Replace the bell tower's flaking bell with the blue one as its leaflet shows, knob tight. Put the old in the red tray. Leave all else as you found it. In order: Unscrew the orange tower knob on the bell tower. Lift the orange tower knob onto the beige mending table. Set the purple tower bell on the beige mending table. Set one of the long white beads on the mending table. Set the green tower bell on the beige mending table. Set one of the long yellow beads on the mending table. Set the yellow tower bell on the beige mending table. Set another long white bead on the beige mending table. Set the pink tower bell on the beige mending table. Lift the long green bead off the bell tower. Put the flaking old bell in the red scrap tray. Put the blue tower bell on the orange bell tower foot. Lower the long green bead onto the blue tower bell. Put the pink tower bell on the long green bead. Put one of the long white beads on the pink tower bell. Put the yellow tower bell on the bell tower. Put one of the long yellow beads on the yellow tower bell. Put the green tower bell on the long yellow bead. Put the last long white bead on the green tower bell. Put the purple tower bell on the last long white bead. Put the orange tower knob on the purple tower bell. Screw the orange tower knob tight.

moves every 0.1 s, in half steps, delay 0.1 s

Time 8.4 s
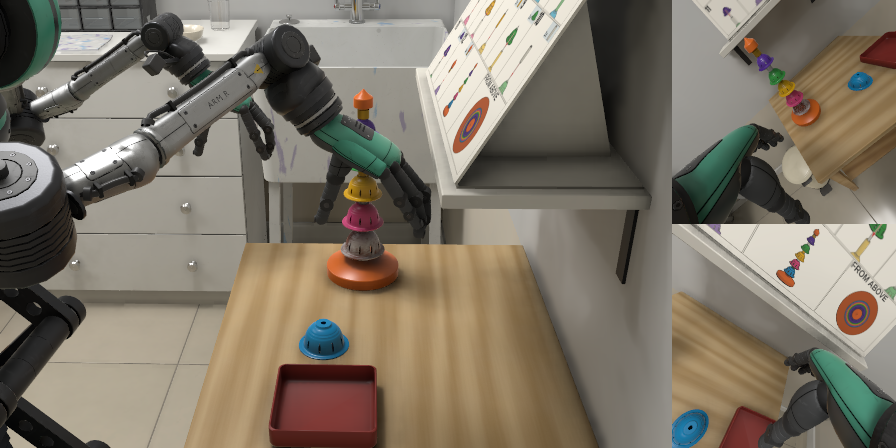C528 R505603453500600500599500486096t515488623i521606624m504606625r487607622l472604602e428571390 L451620550499600500401499514096t515512623i521394624m504394625r487393622l472396602e355611566

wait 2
Li501500500r500511501l500502501
Li502500500m501500500r500542494l502524507
Li502500500m502500500r502563467l506554496
Lr503551448l507561468
Ll505539455
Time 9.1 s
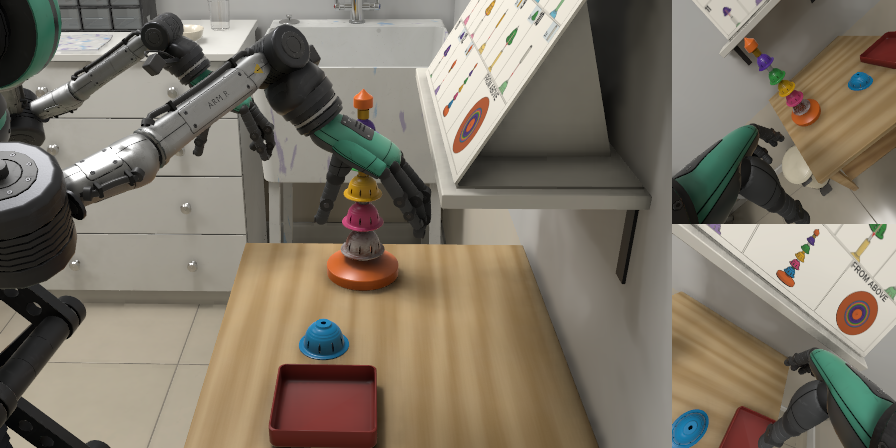C528 R505603453500600500599500486096t515488623i521606624m504606625r487607622l472604602e428571390 L451620550499600500401499514096t515512623i523395624m505394625r488437614l474423609e355611566

Ll501511465
Ll500499484
Lr500500495l500499494
Rm500498500 Ll501500497
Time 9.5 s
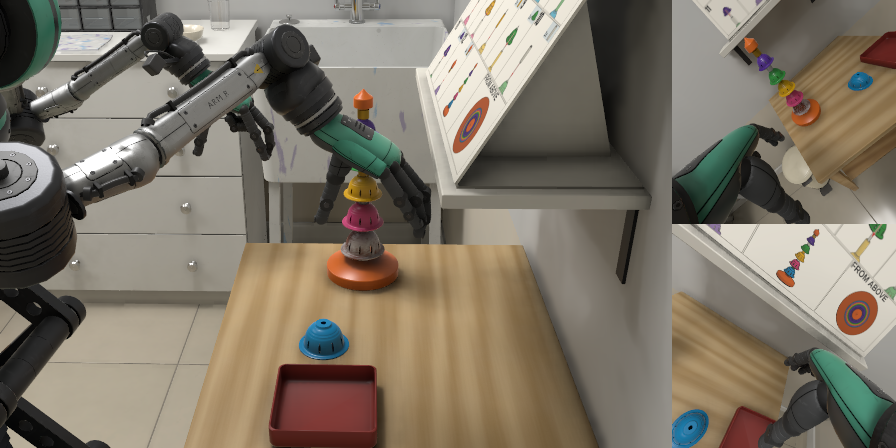C528 R505603453500600500599500486096t515488623i521606624m504606625r487607622l472604602e428571390 L451620550499600500401499514096t515512623i523394624m506394625r490460571l478461563e355611566

Ri498500500m500481499r500489501l500498501
Ri496500500m500456485r500458494l502476507
Ri495500500m502445462r502437467l506446496
Rm502459456r503449447l507439468
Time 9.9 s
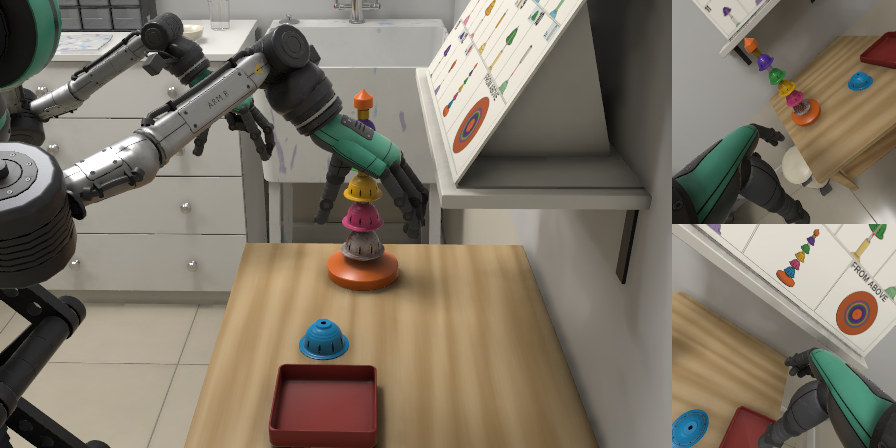C528 R505603453500600500599500486092t515488623i519606624m504584623r487590622l472598605e428571390 L451620550499600500401499514096t515512623i523394624m506394625r490460567l479461560e355611566

Ri498500500m502482469r502476456l505461455
Rl501489465
Rm500499494r500500496l500501484
Rm500500495r500500498l500501494
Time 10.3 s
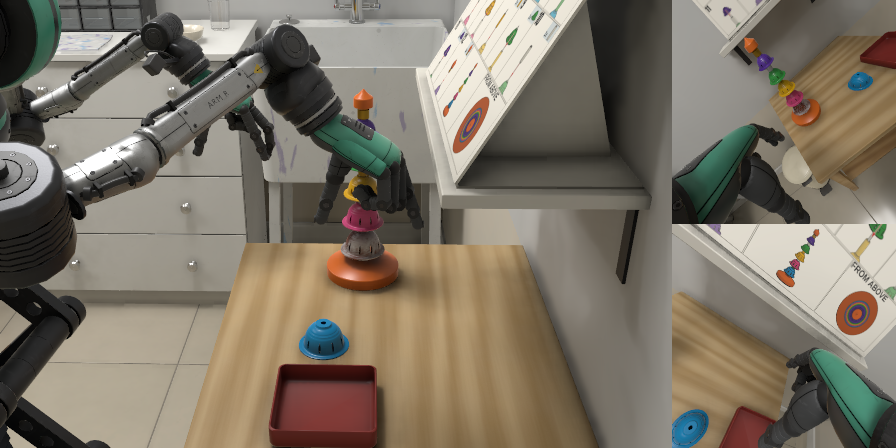C528 R505603453500600500599500486072t515488623i516605624m506544579r490539571l478538566e428571390 L451620550499600500401499514096t515512623i523394624m506394625r490460566l479461560e355611566

R497500492507502498500r500501496l501500497
R491502479517504496500
R488504468525506493500r500500498
R486504461531508492500r500500499
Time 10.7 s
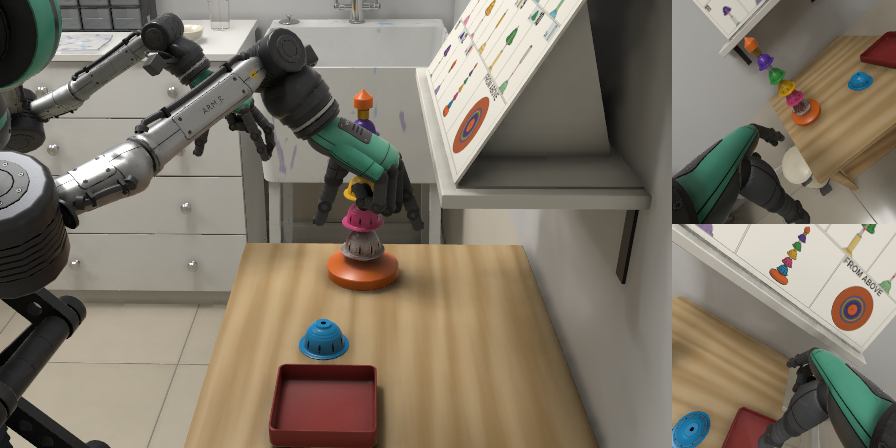C528 R505603451501600506599499485072t515488623i516605624m506544574r490540567l479539560e426573386 L451620550499600500401499514096t515512623i523394624m506394625r490460566l479461560e355611566

R484504457533508492500
R484506457535508490500
R484506460535508490500
R484506460533510492500
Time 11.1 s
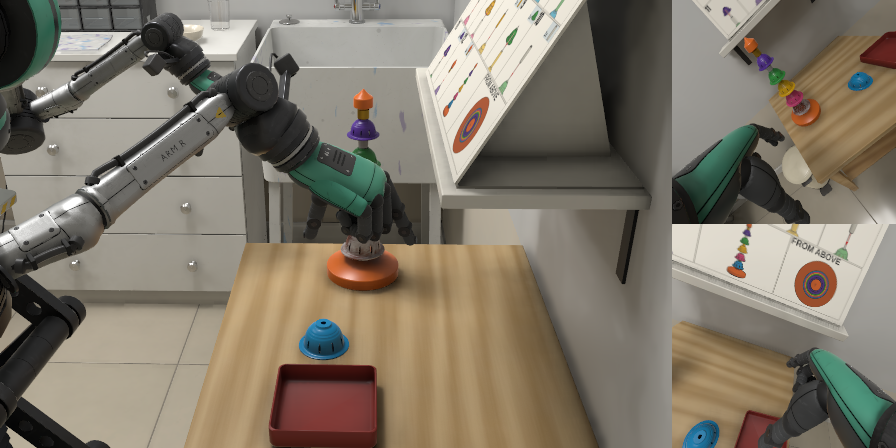C528 R502604444509595530598497479072t515488623i515605624m506544574r490540566l479539560e417580373 L451620550499600500401499514096t515512623i523394624m506394625r490460566l479461560e355611566

R486506458533510492500
R484508460533508489500e438516449
R483508459533508489500
R483506459535508490500
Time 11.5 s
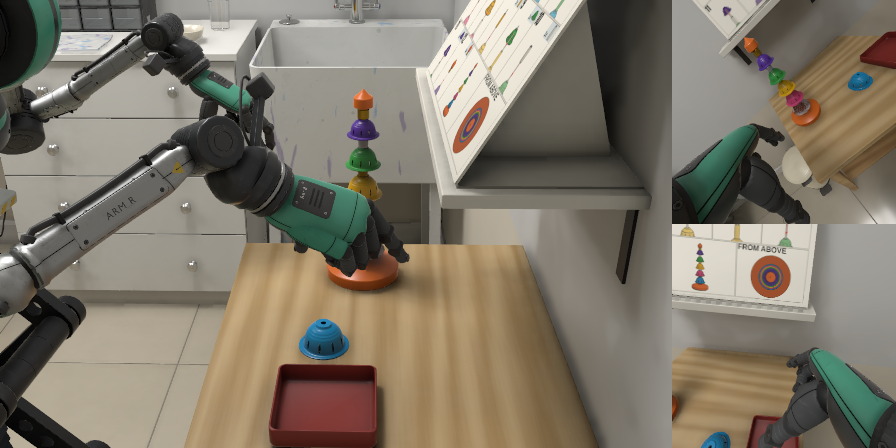C528 R499605436519584552596496471072t515488623i515605624m506544574r490540566l479539560e404585361 L451620550499600500401499514096t515512623i523394624m506394625r490460566l479461560e355611566

R484508460533508492500
R483508461533508492500
R485506466532508491500
R488506468528506492500
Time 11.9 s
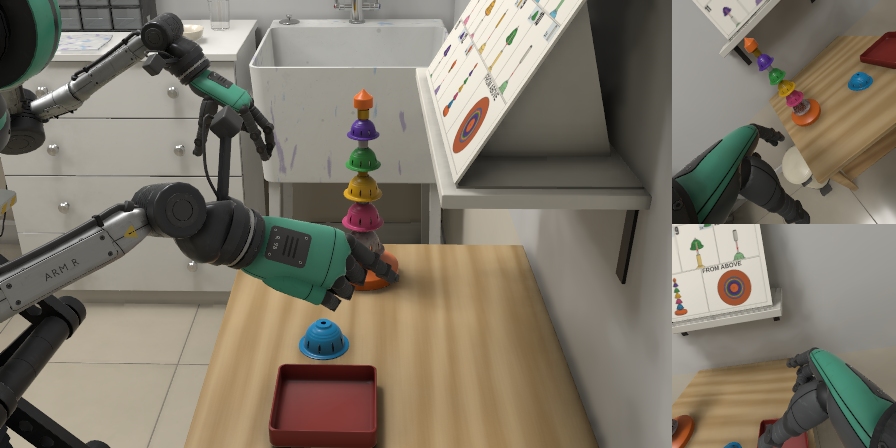C528 R495606428528566570593498464072t515488623i515605624m506544574r490540566l479539560e390588353 L451620550499600500401499514096t515512623i523394624m506394625r490460566l479461560e355611566

R491506479518504494500
R495504490
R498500499
hold
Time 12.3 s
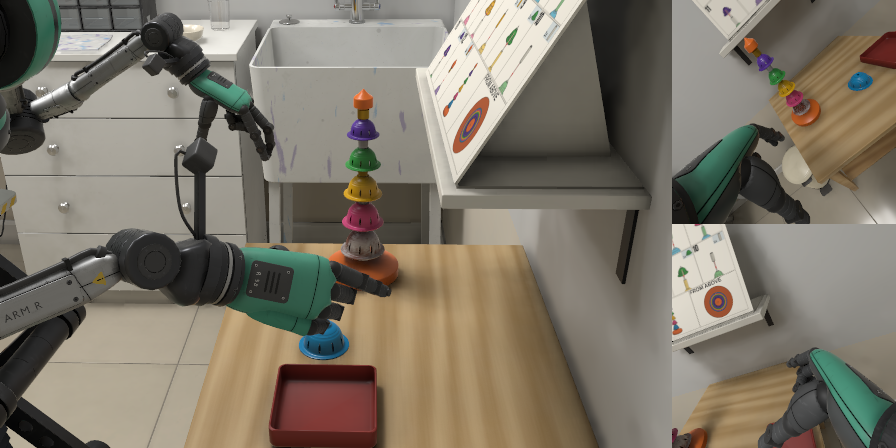C528 R494606423533555577592500461072t515488623i515605624m506544574r490540566l479539560e383589351 L451620550499600500401499514096t515512623i523394624m506394625r490460566l479461560e355611566

hold
B500503501
B499510502
L500500503 B499520505
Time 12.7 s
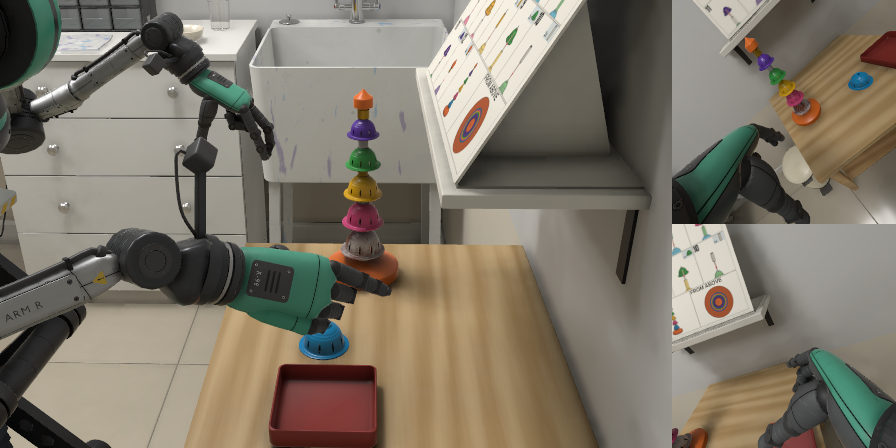C528 R494606424533555577592500461072t515488623i515605624m506544574r490540566l479539560e383589351 L451620551499600500401499514096t515512623i523394624m506394625r490460566l479461560e355611567

R501498508500500500500 B499529507
B498537509
B497544511
R499498502 B497549512
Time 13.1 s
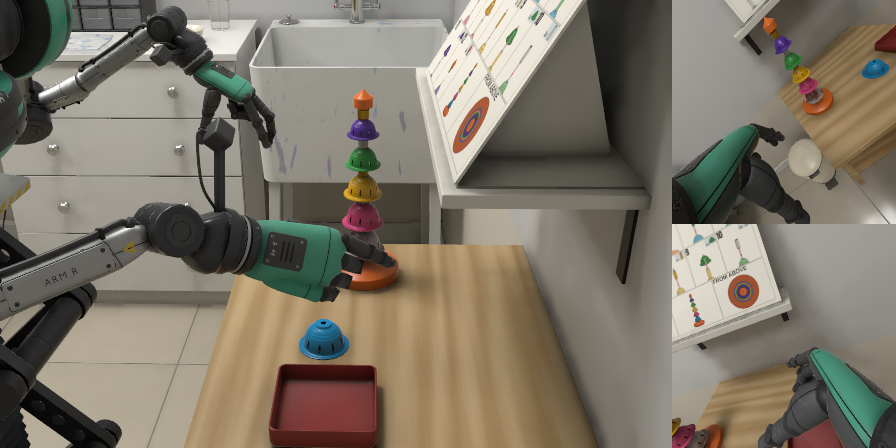C528 R496606442531554578593500463072t515488623i515605624m506544574r490540566l479539560e386589364 L451620567499600500401499511096t515512623i523394624m506394625r490460566l479461560e354611579

B497552512
B496553512
B496552513
B497549512
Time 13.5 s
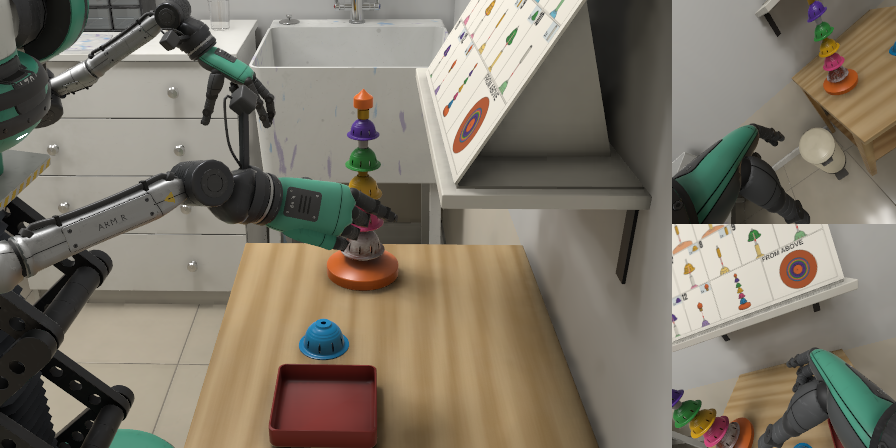C528 R499606470528554579594500467072t515488623i515605624m506544574r490540566l479539560e392589387 L448620594499600500400499508096t515512623i523394624m506394625r490460566l479461560e352611601

B498544511
B498538509
B498530507
B498521505
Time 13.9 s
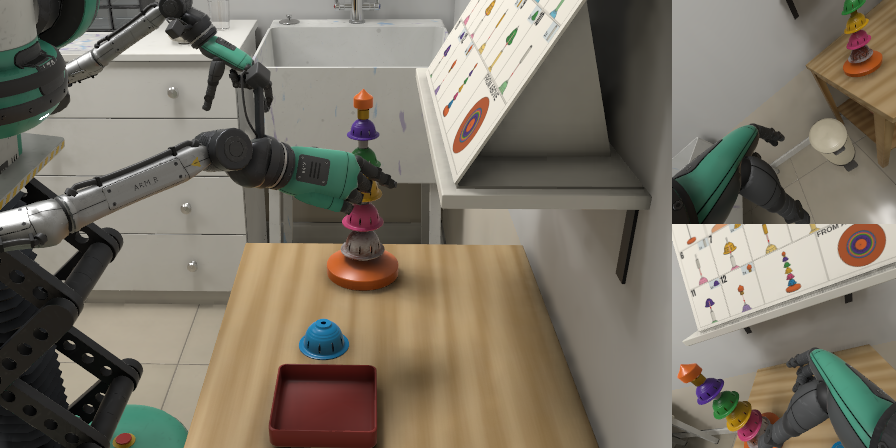C528 R500606493526555580595500470072t515488623i515605624m506544574r490540566l479539560e396589408 L446620615499600500400499505096t515512623i523394624m506394625r490460566l479461560e349611620

B499511503
hold
hold
hold
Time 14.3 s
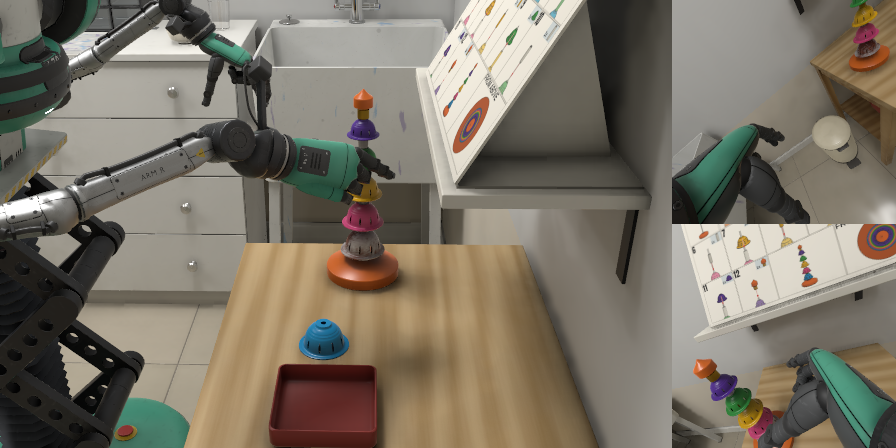C528 R500606498525555580595500470072t515488623i515605624m506544574r490540566l479539560e397589414 L445620619499600500400499504096t515512623i523394624m506394625r490460566l479461560e347611626

hold
hold
hold
hold
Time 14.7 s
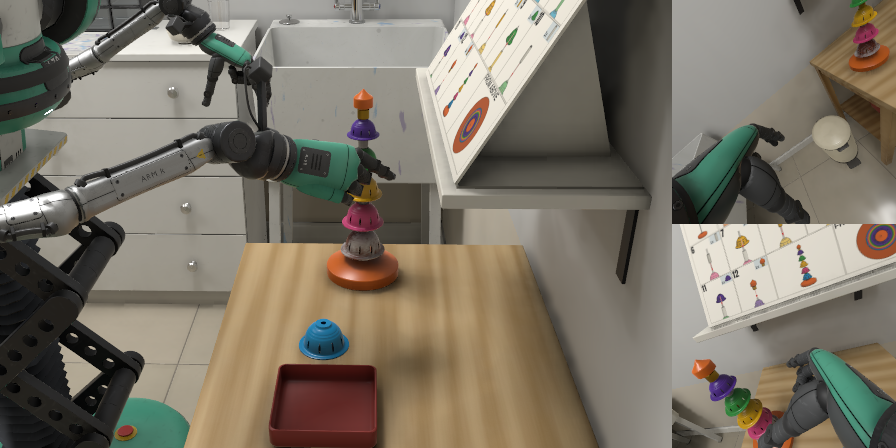C528 R500606498525555580596500470072t515488623i515605624m506544574r490540566l479539560e397589414 L445620619499600500400499504096t515512623i523394624m506394625r490460566l479461560e347611626

R500500500 L501498496i501502501
R501502508t500506501i500495501 L509496489t500494501i500509501m500506500
R503504521t500511501i500489501 L518490479500502500500t500489501i500514501m500512500
R504510535t500511501i500489501 L534484461500504500500t500489501i500512500m500512500
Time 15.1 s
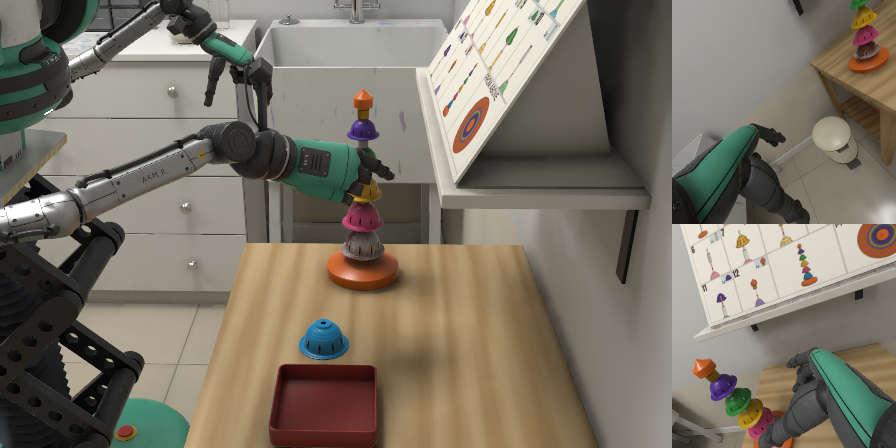C528 R500607498525554580595500470067t515491624i516602625m506544574r490540566l479539560e397589414 L446620617499600500400499504095t515509624i523401626m506397625r490460566l479461560e349611626

R504512544t500512500i500488500 L550476443500506500500t500488500i500510500m500512500
R504510538t500513500i500487500 L558472431500506500500t500487500i500511500m500512500
R503506527t500503500i500496500 L561470426498506499500t500487500i500511500m500512500
R502504513t500513500i500487500m500500498r500501498l500500498 L563468425498506499500t500488500i500509500m500512500
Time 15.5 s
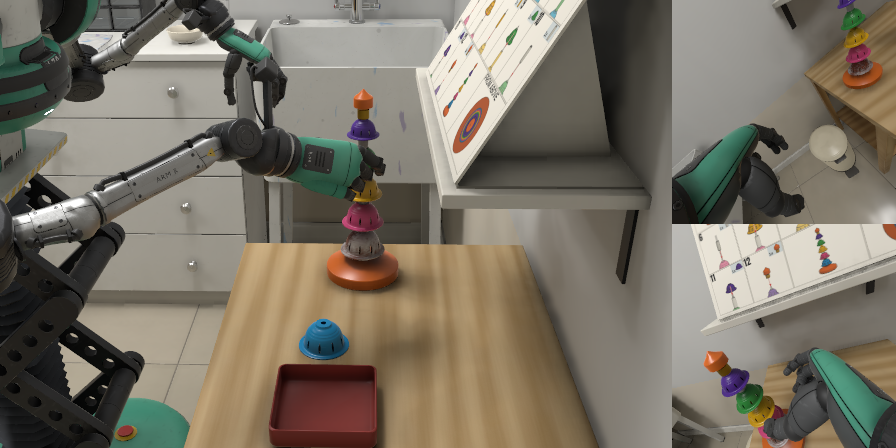C528 R501609507525554580596500470043t515507624i516585625m506544574r490540566l479539560e401594419 L457615604499600500400499508063t515493624i523416626m506413625r490460566l479461560e364609634

Rt500504500i500497500m501500500r500501500l500500499 L561468423498506499500i500502500m500503500r500499499l500500499
Rt500509500i500490500m500500499r500500499 L561468423498508499500t500501500i500502500m500501500r500499500e610484495
Rt500499500i500503500m500500501r500500501l500500501 L561468423498508499500t500499500m500502500e609494473
L561466423498506499500t500491499i500506499m500507499r500500499l500500499
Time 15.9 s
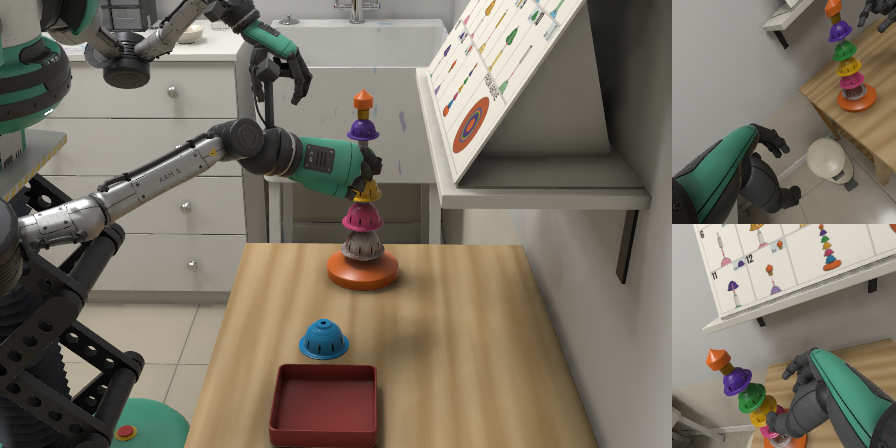C528 R501609508525555580595500470032t515514624i515578625m506544573r490540565l479539559e402595421 L471608588499600501401498513050t515486624i523422626m506420625r490460566l479461559e388603638

L558464421498506499500t500498500i500501500m500502500r499500500l500500501
L555462418500508497500t500493499i500504499m500503499r500500499l500499500
L551460417500508497500t500503500i500498500m500498500r500500501l500500501
L548458417497508497500
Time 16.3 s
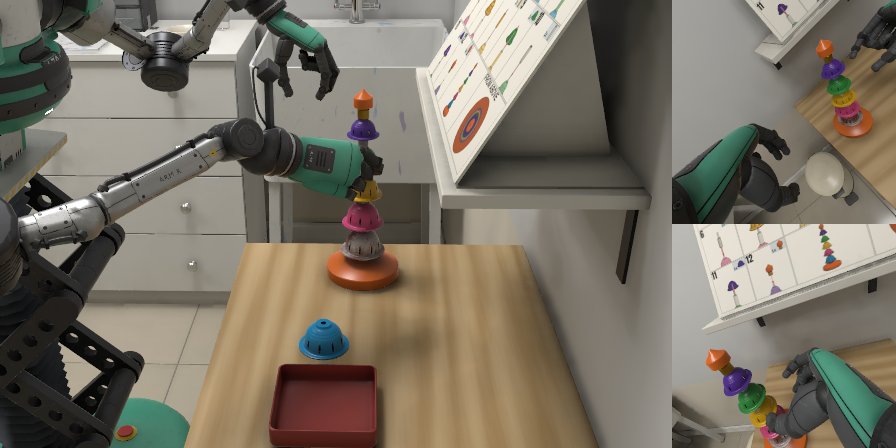C528 R501609508525554580595500470036t515512625i515582625m506544574r490540566l478539560e402595421 L483601571499600501402499518040t515480624i523426625m506424625r490460566l479461559e411602627

L544456416497506497500
L539456415498506499500
L538454417498506499500
L535454417498508499500
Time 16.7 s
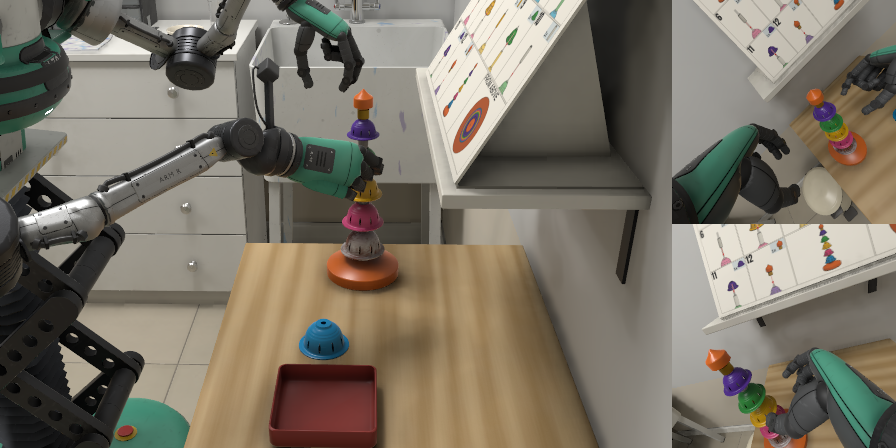C528 R501609508525554580595500470036t515512625i515582625m506544574r490540566l478539560e402595421 L493592553499600500402499522045t515483624i523423625m506423625r490460567l479461560e427596612

L535454417500508497500
L537454415500506497500
L535456417498506499500e538444438
L533468425498506499500e531438461
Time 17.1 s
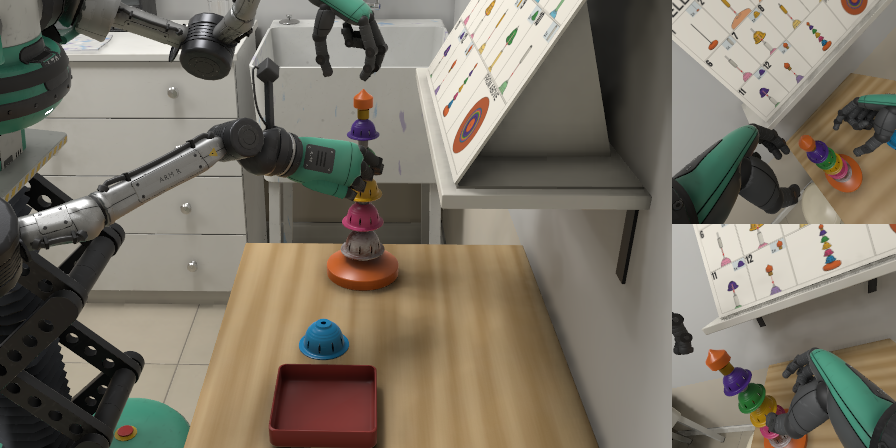C528 R501609508525554580595500470036t515512625i515582625m506544574r490540566l478539560e402595421 L501582535499600501404499527045t515483624i523423625m506423625r490460567l479461560e438587597

L528484437498506499500e523444480
L516506463e511468499
R499498502 L506522490e501490517
L502518501e498500517
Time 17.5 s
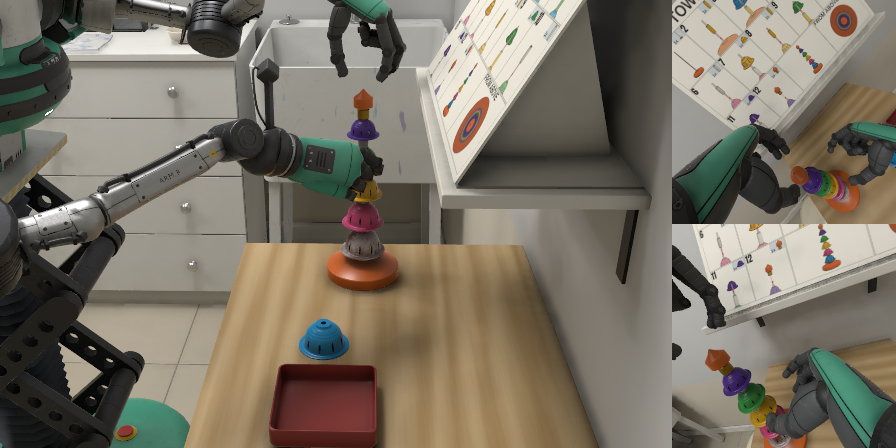C528 R501609507525554580595500470036t515512625i515582625m506544574r490540566l478539560e402595421 L506580524499600501405499530045t515483624i523423625m506423625r490460567l479461560e443575591

hold
hold
hold
R504500511 L500512503m500501500
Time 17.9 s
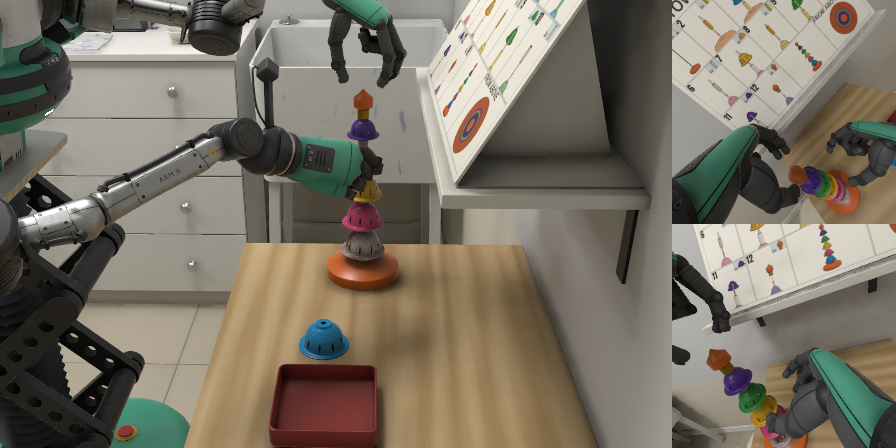C528 R501609508525554580595500470036t515512625i515582625m506544574r490540566l478539560e402595421 L506582524500600500405500530045t515483624i523423625m506423625r490460567l479461560e443575593

R507502525 L502524504t500494500i500502500m500502500r500500499l500500499
R513506540 L502530504t500498500
R515508550 L500530503t500497500i500501500
R515506550e528514538 L502528501t501490498i500505499m500505499r500500498l501500499
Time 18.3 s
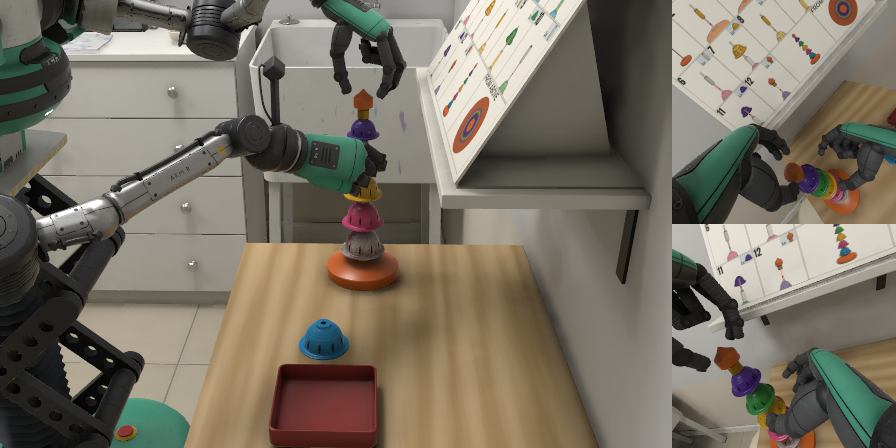C528 R503610514525554580596500471036t515512625i515582625m506544574r490540566l478539560e404598425 L507587525500600500405500530040t515480624i523425625m506425625r490460566l478461559e442578594

R512504545 L500522500t500499500i500500501m501500500r500500501l501500500
R510502535 L500512500t500493499i500504500m500503500r500500499l500500499
R506502527 Lt499505501i500499501m500499501r500500501l500500501
R504500514
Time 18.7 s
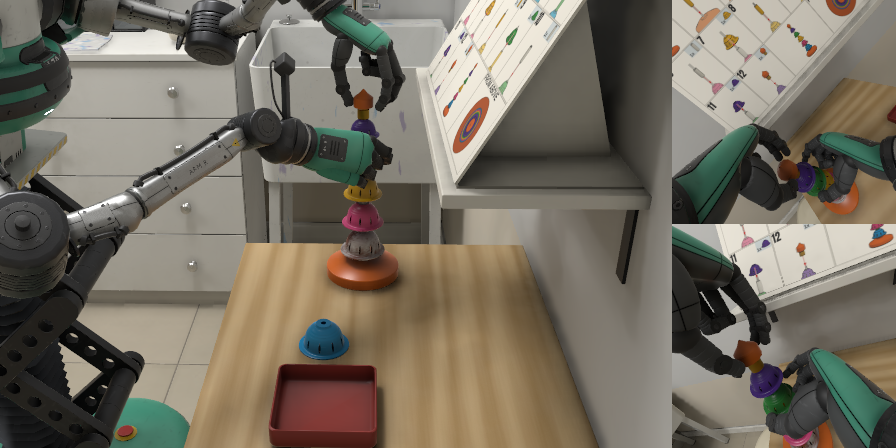C528 R506611523525554580596500470036t515512625i515582625m506544574r490540566l478539560e410601432 L507591525500600500405500530033t516476624i523428625m506427625r490460565l479461559e441580595

Lt499505501
hold
Rt500503500i500497500 Lt500501500
Rt500505500i500495500 Lt500499500
Rt500505500
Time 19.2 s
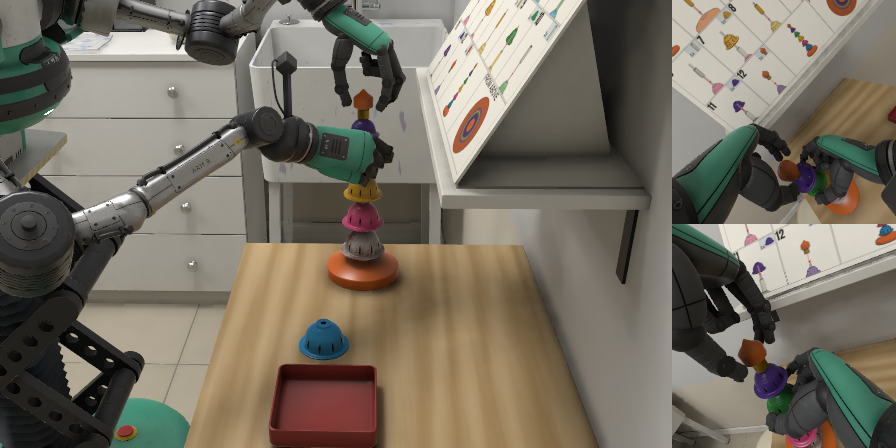C528 R506611524525554580595500470034t515513625i515581625m506544574r490540566l478539560e410601434 L507591525500600500405500530039t515481624i523426626m506426625r490460566l479461559e441580595

Rt500504500i500495500
Rt500504500i500495500
Rt500504500i500495500
Rt500499500i500495500
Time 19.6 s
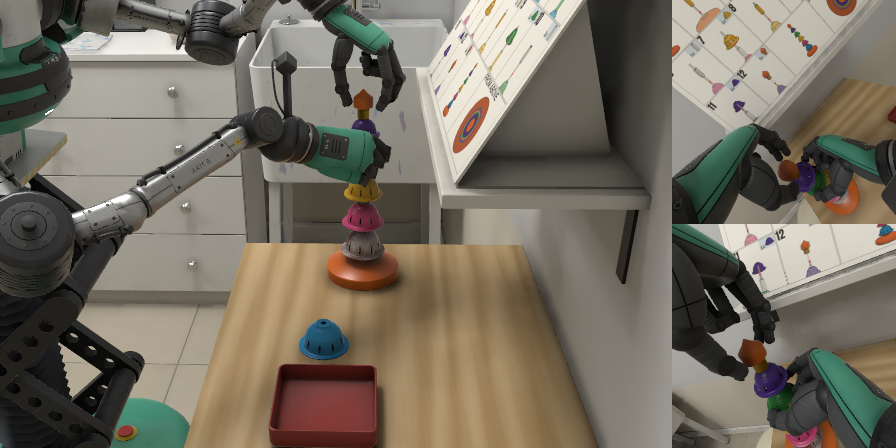C528 R506611524525554580595500470027t515517625i516574625m506544574r490540566l478539560e410601434 L507591525500600500405500530038t515480624i523426626m506426625r490460566l479461559e441580595

Ri500496500
Rt500501500i499500500
Rt500511499i500494499m500500499r500500499l501500499
Rt501519497i501487497m500500497r500500497l501500497
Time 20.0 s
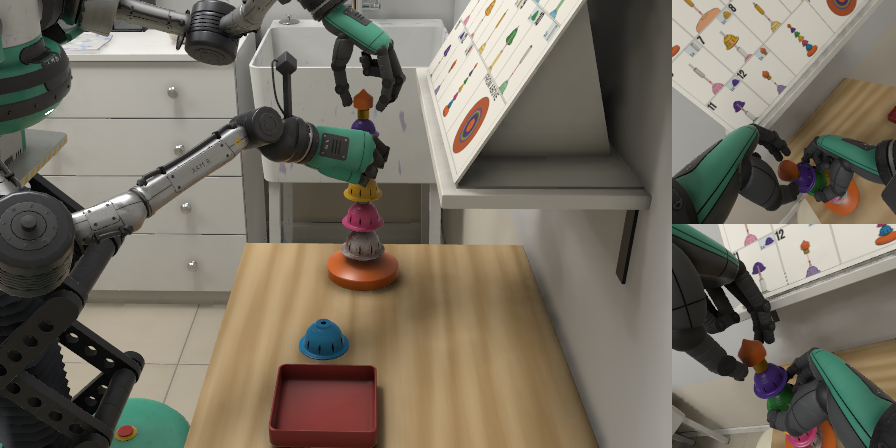C528 R506611524525554580595500470026t515517625i515572626m506544574r490540566l478539560e410601434 L507591525500600500405500530038t515480624i523426626m506426625r490460566l479461559e441580595

Rt501521495i502480494
Rm500500497r500500497l501500497
R500504500t501521495i503479494m500500497r500500497l501500497
R500508500i503480495m500500497
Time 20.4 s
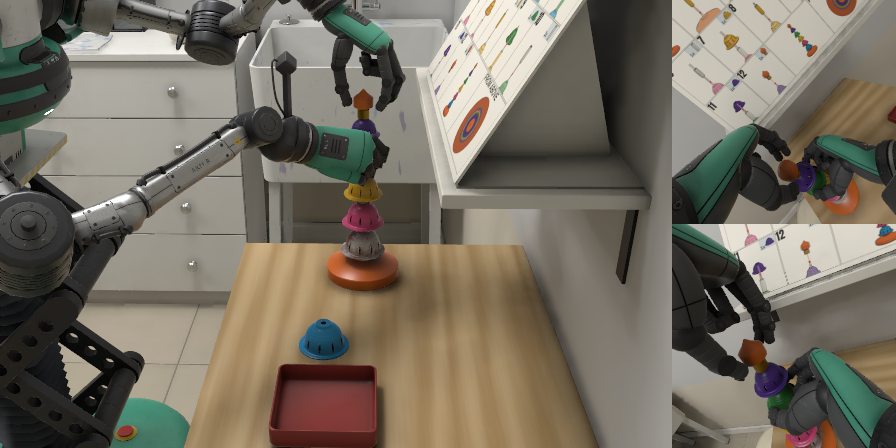C528 R506611524525554580595500470023t515519624i514570625m506544570r490540563l479539556e410601434 L507591525500600500405500530038t515480624i523426626m506426625r490460566l479461559e441580595

R500510500m500500497r500500497l500500498
R500512500m500500497r500501497l500500498
R500512500
R500512500m500500497r500501497l500501498
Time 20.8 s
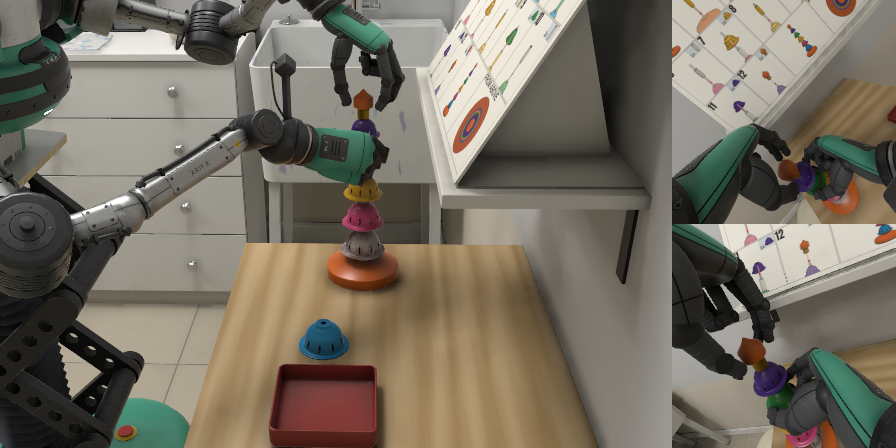C528 R506611524525554580596499470023t517519624i515570625m506544567r490540559l479539553e410602434 L507591525500600500405500530038t515480624i523426626m506426625r490460566l479461559e441580595

hold
hold
Rt498522495m500501498r499501499l500501499
hold
L502500501
Rr500502499l500501500
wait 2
L502500501500538500500
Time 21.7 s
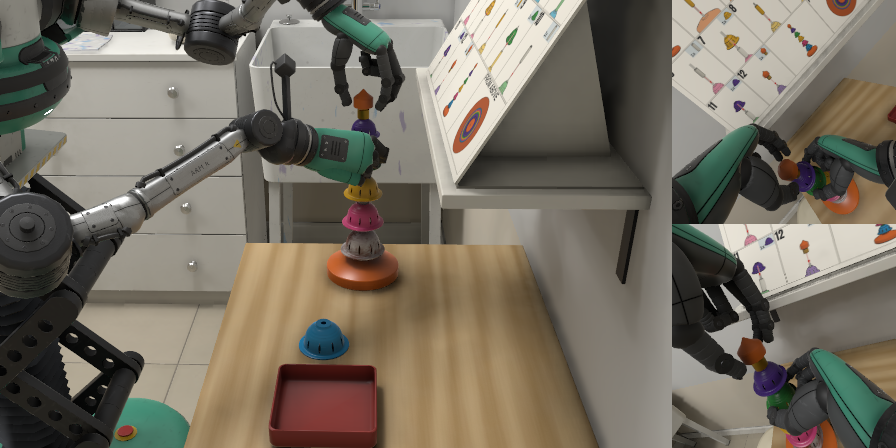C528 R506611524525554580596499470023t517519624i515570625m506545563r490543556l478542551e410602434 L507591525500600500405500530038t515480624i523426626m506426625r490460566l479461559e441580595

L502500501500578500500
L502500501500592500500
L503500500500592500500
L503500500500592500500
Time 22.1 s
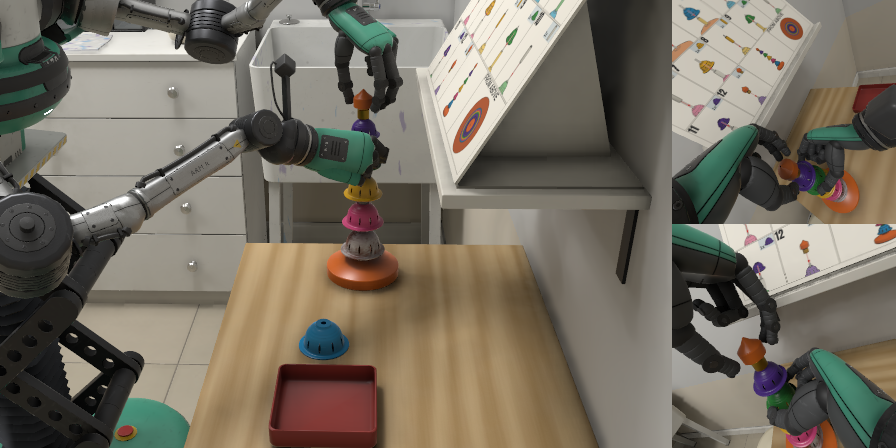C528 R506611524525554580596499470023t517519624i515570625m506545563r490543556l478542551e410602434 L506591525500600501428499569038t515480624i523426626m506426625r490460566l479461560e441580598

Rt497522495 L501500498500592500500
L501500498499592502500
L501500498500590500500
L501500498500576500500
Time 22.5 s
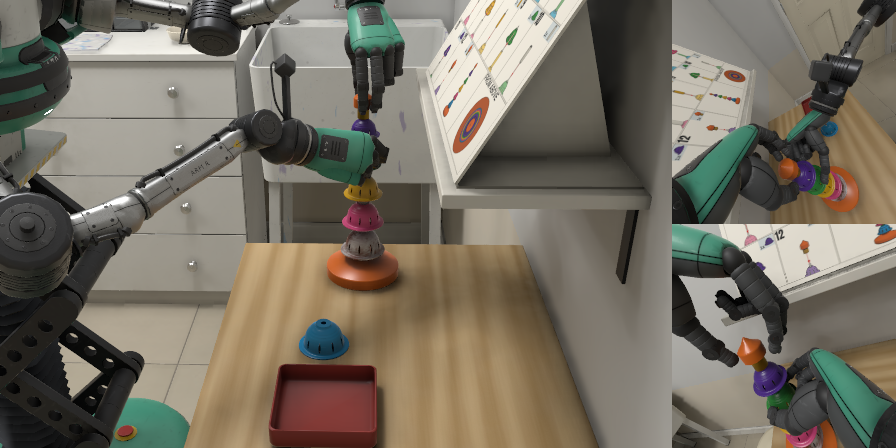C528 R506611524525554580596499470023t516519624i515570625m506545563r490543556l478542551e410602434 L507591525500600500489499599038t515480624i523426626m506426625r490460566l479461560e444574591

L503500500500560500500
L502500501500552500500
L500500500501540498500
L502500501501520498500
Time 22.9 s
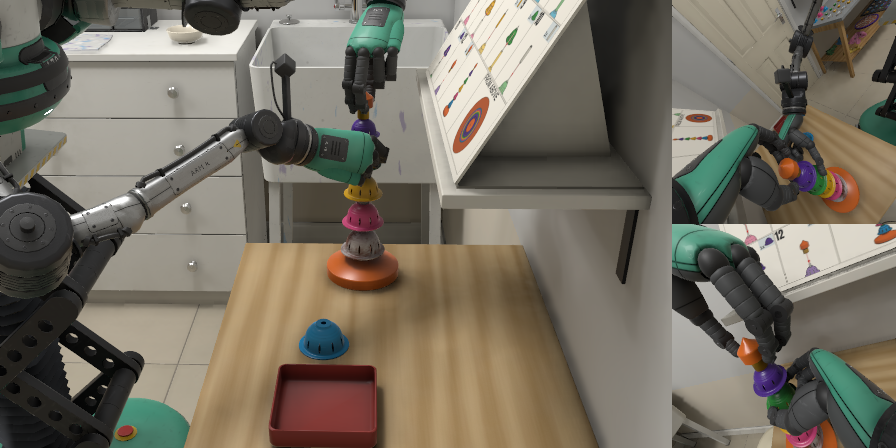C528 R506611524525554580596499470023t516519624i515570625m506545563r490543556l478542551e410602434 L507591525499600499538501593038t515480625i523426626m506426625r490460566l479461560e446560576

hold
hold
L502502501
hold
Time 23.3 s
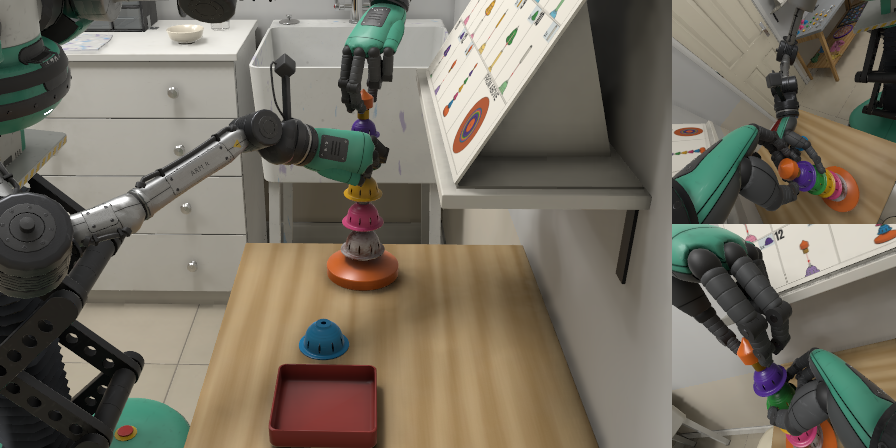C528 R506611524525554580596499470023t516519624i515570625m506545563r490543556l478542551e410602434 L507591525500600500546500589038t515480624i523426626m506426625r490460566l479461560e445556572

Rt496522495i503480495
Lt500495500i500506500m500505500
L502498501
Lt500495500i500507500m500505500
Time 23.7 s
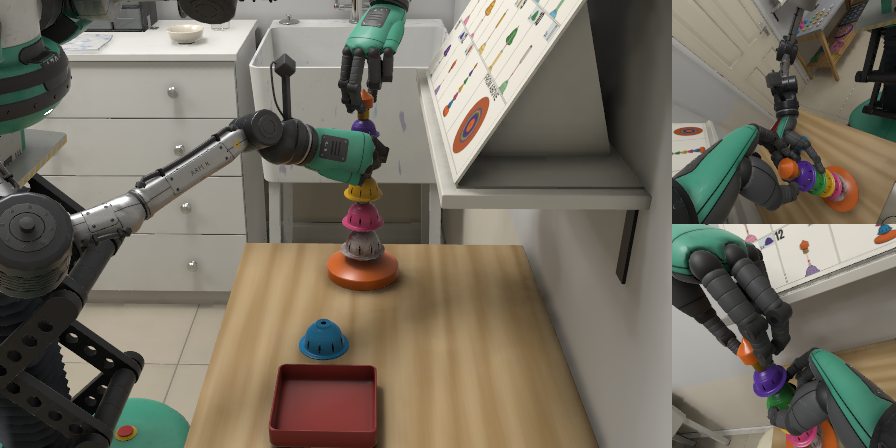C528 R506611524525554580596499470023t516519624i516570625m506545563r490543556l478542551e410602434 L507591525500600500546500589036t515479625i523427626m506427625r490460566l479461560e445556572

Lt500495500i500507500m500505500
Lt500496500i500507500m500505500
Lt500500499i500502499m500505500
Lt500498500i500504499m500501500
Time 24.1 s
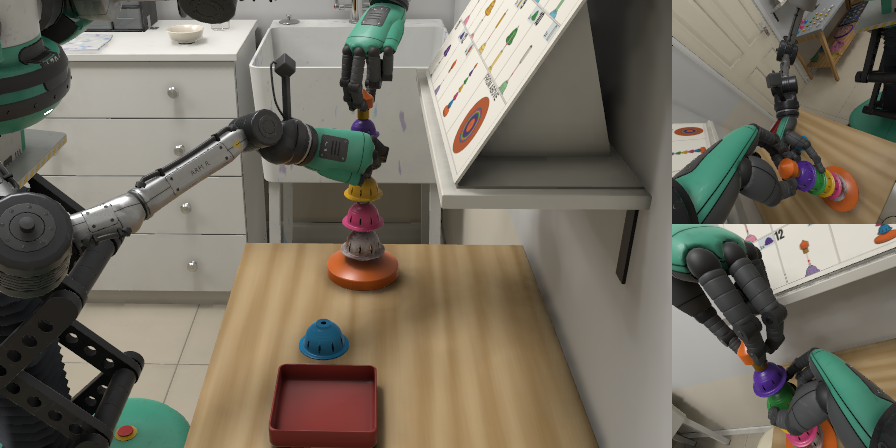C528 R506611524525554581596499470023t515519624i516570625m506545563r490543556l478542551e410602434 L506590525500600500546500589025t515474625i524434627m506434626r490460566l479461560e445556572

Lt501483495i499511496m500506497r500500499l500500499
Lt503467488i497519494m500513494r500500497l500500497
Lt505461483i496522492m499517492l501500497
Lt505461482i496523491m499517492r500500497
Lr500500497l501499497
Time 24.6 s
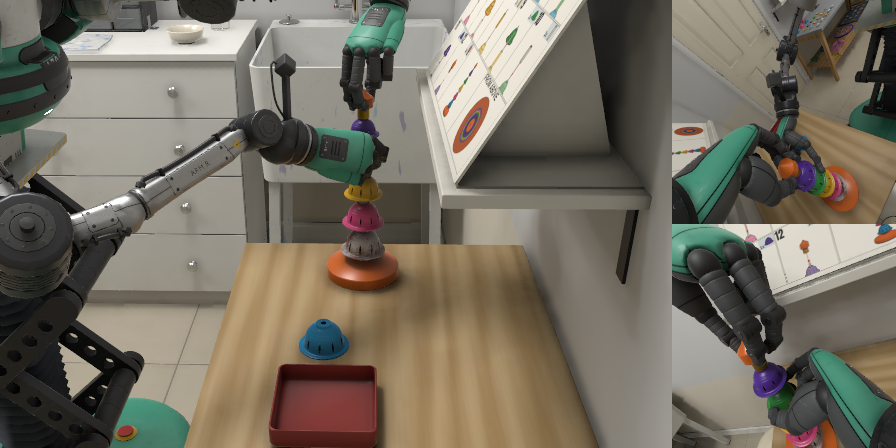C528 R506611524525554581596499470023t515519624i516570625m506545563r490543556l478542551e410602434 L507591525500600500546500589021t515472624i524435626m506436625r490460564l479461557e445556572

Lt504470488i498520493m500513494
Lr500500497
Li497519493r500500497l500500498
Rt498521495 Ll500500498
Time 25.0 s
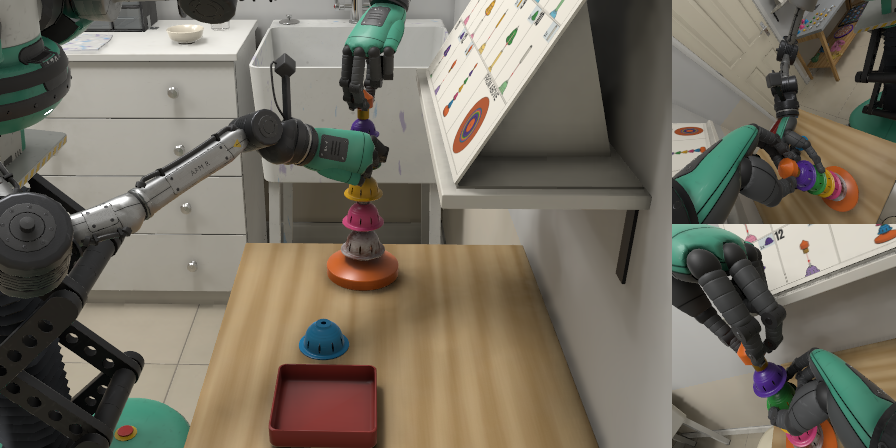C528 R506611524525554581596499470023t515519624i516570625m506545563r490543556l478542551e410602434 L507591525500600500546500589021t515471624i525435626m505436625r490460560l479460554e445556572

L503500500500492500500e500508524
L503502500500472500500r499499498l500499498e504534559
L503502500500456500500t504468487i496520493m500514494l500499499
L503502500499450502500t506464484i496522492m500516493
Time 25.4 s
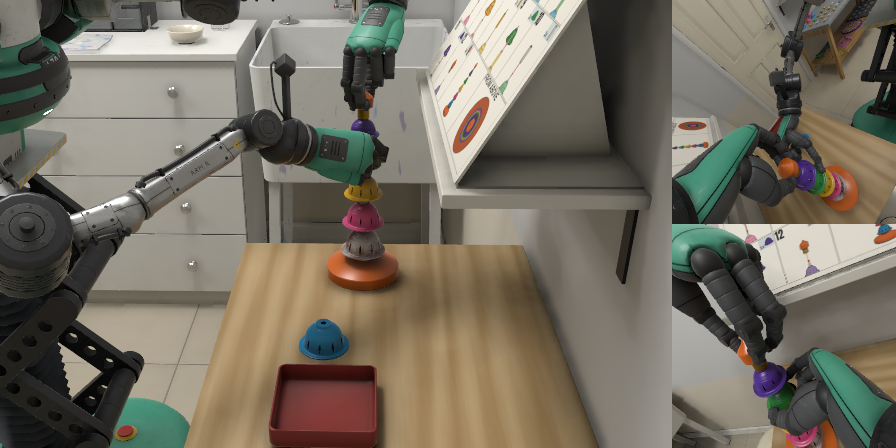C528 R506611524525554581596499470023t515519624i516570625m506545563r490543556l478542551e410602434 L507591525500600500537499593020t514471624i525436626m505436625r490460558l479460552e446559578

L503504500497446500500t510461481i496523491m500519491r500498499l500499499
L504504498498424499500t513459479i496523490m499521490
L506504500500408500500
L504504501497436500500t518460480
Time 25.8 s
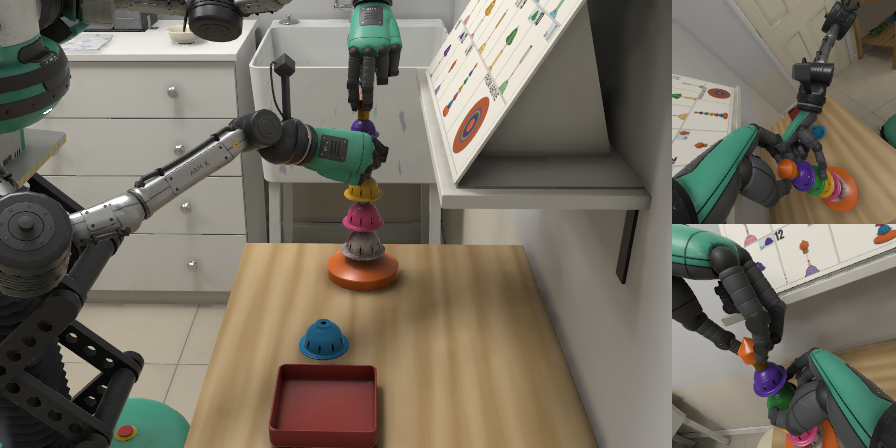C528 R506611524525554580596499470023t515520624i516571625m506545563r490543556l478542551e410602434 L506591525500600501494499600017t506470623i527439625m506435625r490458556l478458551e444570593

hold
L504504498500496500500t515460479i492523490m502518491
hold
L503504500500492500500t513461481m502516492
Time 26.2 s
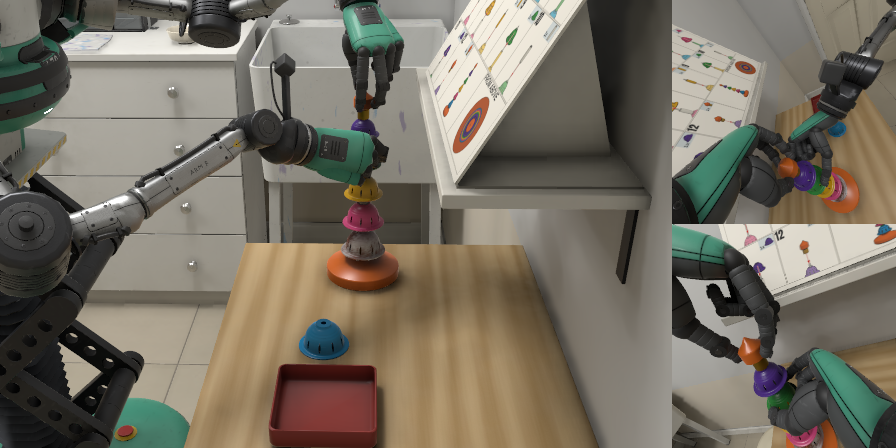C528 R506611524525554580596499470023t515519624i516571625m506545563r490543556l478542551e410602434 L507591525500600500467500594018t512470624i526437626m503438624r490458556l478458551e443573598

L501504498500454500500t509465484i497524491m501514493
L500504497502412501500t504468486i499524492m501511495
Rt499522495 L498504496500394500500t499469487i499523492m501508495
L500506494498390499500t498471488m502507496
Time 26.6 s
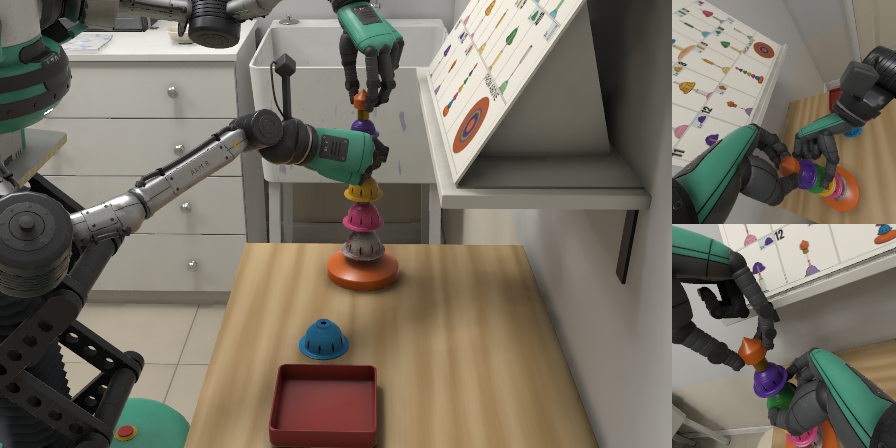C528 R506611524525554580596499470023t515519624i516570625m506545563r490543556l478542551e410602434 L507591526500600500437499578019t522470624i522433626m504440624r490458556l478458551e441574602

L501506496500388500500t499472489i497524492
L504506495500388500500i497523492
L504506495500388500500t502472489e518478428
L504506495502388501500i495520492e519444426
